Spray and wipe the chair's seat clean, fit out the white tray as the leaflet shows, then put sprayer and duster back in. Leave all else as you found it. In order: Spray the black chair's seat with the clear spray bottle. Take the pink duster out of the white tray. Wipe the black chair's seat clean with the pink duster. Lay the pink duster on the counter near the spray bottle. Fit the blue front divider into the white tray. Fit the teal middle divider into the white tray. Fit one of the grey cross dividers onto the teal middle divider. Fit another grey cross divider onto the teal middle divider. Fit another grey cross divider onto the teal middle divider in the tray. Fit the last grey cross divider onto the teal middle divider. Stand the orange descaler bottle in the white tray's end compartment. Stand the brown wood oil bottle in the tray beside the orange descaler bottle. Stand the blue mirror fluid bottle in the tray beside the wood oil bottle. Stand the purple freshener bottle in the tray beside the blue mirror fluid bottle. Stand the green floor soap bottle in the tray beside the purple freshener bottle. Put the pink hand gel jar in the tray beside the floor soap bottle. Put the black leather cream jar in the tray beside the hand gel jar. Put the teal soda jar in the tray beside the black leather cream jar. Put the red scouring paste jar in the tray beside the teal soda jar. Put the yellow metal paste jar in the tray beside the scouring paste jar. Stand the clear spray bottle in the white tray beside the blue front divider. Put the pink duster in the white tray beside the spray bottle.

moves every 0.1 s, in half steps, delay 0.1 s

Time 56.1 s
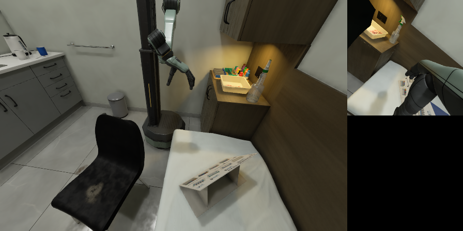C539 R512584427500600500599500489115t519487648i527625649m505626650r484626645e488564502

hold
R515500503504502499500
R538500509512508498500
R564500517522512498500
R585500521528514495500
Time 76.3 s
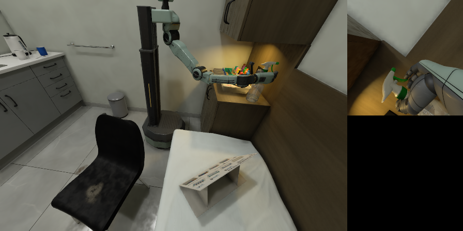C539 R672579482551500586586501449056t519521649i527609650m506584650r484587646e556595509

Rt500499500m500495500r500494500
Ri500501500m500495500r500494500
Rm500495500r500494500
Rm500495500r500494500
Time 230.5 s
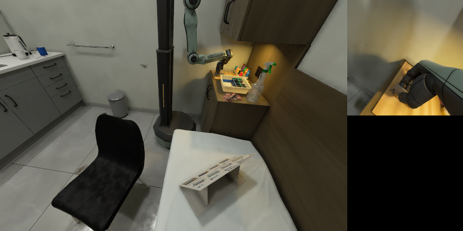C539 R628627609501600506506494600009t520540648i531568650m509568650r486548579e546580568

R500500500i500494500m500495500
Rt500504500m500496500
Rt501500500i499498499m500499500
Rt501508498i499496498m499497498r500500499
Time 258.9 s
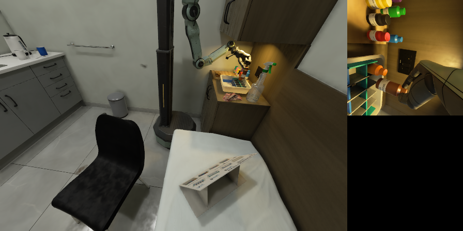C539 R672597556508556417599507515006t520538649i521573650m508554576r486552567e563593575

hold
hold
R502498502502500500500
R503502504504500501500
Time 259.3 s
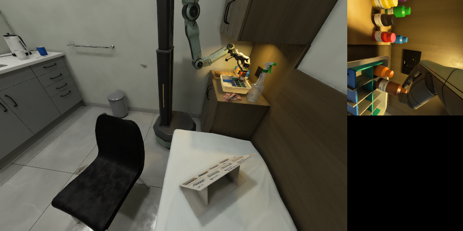C539 R672601556508556418599508515006t520538649i521573650m508554576r486552567e562594575

R500518502
R500536500
R500546500
R500544500
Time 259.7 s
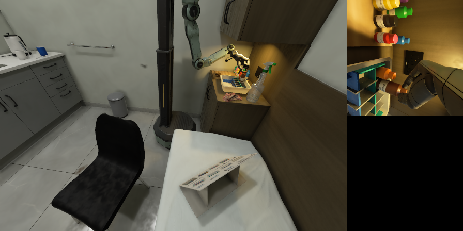C539 R673605556507558419599508515006t520538649i521573650m508554576r486552567e561594574

R500540500
R500532500
R498516500
R498504500t503515495i502486495
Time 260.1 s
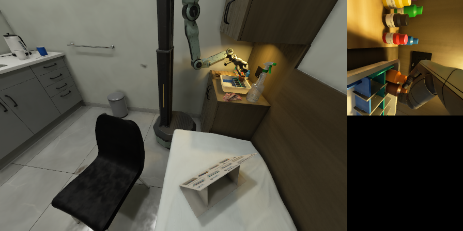C539 R673614556507558419599508515006t520538649i521573650m508554576r486552567e559595574

hold
hold
Rt501508498i501493498
Rt499500500i500500501
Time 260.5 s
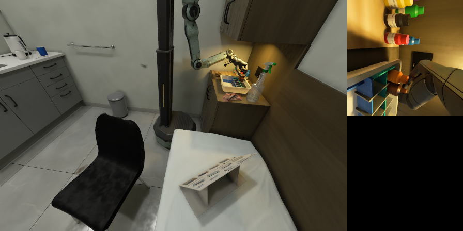C539 R672614556507558419599508515006t520538648i521573650m508554576r486552567e558595574

Rt500499500i500501500
Rt500499500
Rt500499500i500500499
R498496498t500499500i500501500
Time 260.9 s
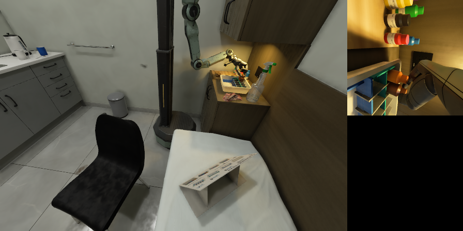C539 R672614556507558419599508515009t520536649i521574650m508554576r486552567e558595574

R498472498t500495500i499505500m500500501r500500501
R500448500t500492500i499509500m500500502r500498505
R503440506t500492500i499509500m500499508r500497508
R508446511502498500500m500499506r500497508
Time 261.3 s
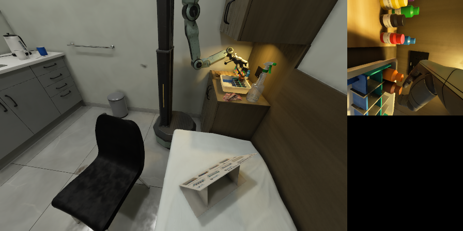C539 R672608556508558419599508515015t520532649i520579650m508554577r486551569e560594574

R521454523503496495500m499500507r500499506
R531462537507492493500m500500503r500500504
R548470558510488490500m500500503r500500503
R563476576514486487500m500500503
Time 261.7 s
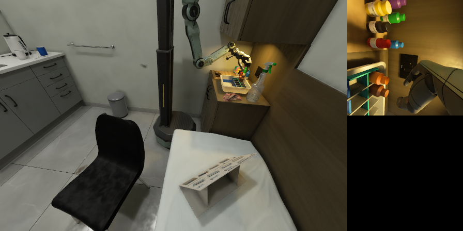C539 R677598561512560421598505519023t520527649i520585650m508553585r486548578e565593576

R570486582515482485500
R571496584515480485500m500500503
R563506576516482487500m500500502
R555514567516484489500
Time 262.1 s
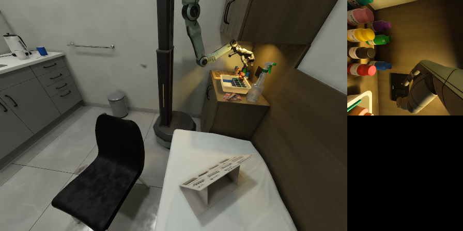C539 R692595579528566430595492530023t520527649i520585650m508553588r486548580e573589581

R539526548513488492500
R526534530507492495500
R513544514503494495500
R503548506
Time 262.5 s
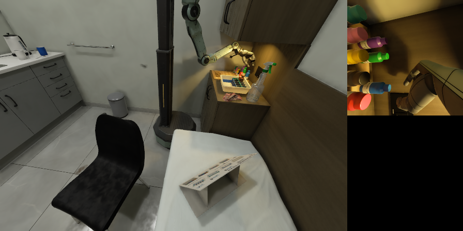C539 R702600591537569438592484537023t520527649i520585650m508552589r486548580e577587583

R500532500
hold
hold
hold
